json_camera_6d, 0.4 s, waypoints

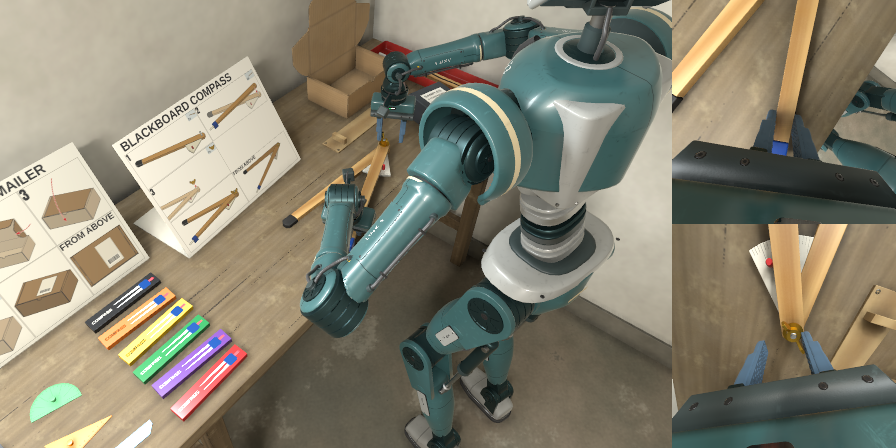R 148 -239 1479, 0 69 72, -98 -13 12, 48. L 39 12 1279, 12 29 95, 96 22 -19, 22. Base. Camera 976, 0 -68 -74
{"right": {"position": [0.148, -0.239, 1.479], "rotation": [-0.174, 0.714, -0.679, -0.985, -0.125, 0.121], "gripper": 0.048}, "left": {"position": [0.039, 0.012, 1.279], "rotation": [0.265, -0.930, 0.252, 0.957, 0.221, -0.190], "gripper": 0.022}, "base": [0.000, 0.000, 0.000]}

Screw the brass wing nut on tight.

{"right": {"position": [0.189, -0.238, 1.479], "rotation": [-0.034, 0.725, -0.688, -0.999, -0.025, 0.023], "gripper": 0.048}, "left": {"position": [0.040, 0.018, 1.283], "rotation": [0.272, -0.924, 0.268, 0.954, 0.223, -0.199], "gripper": 0.000}, "base": [0.000, 0.000, 0.000]}
